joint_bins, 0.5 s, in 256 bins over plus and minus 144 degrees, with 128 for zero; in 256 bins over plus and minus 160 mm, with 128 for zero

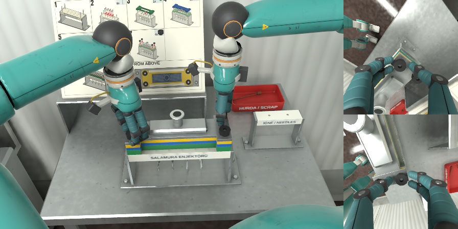R joints 129 65 -86 107 -69 87 -77, 468 -126 188, 0 1 -100, 83 -56 0, 31, tips 0 -25 145, 12 24 147, -12 23 146. L joints 126 57 -82 98 -72 90 85, 496 95 187, 0 0 -100, 96 28 0, 31, tips 0 25 145, 12 -23 147, -12 -23 147. Torso joints 402. Base. Camera -24 165 692, 71 -24 -66, -36 -93 -5

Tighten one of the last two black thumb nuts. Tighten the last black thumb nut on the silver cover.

124 128 134 128 126 131 73 45 128 132 129 128 124 128 128 125 128 132 128 122 128 131 125 183 44 128 125 128 128 133 128 128 132 128 128 128 128 128
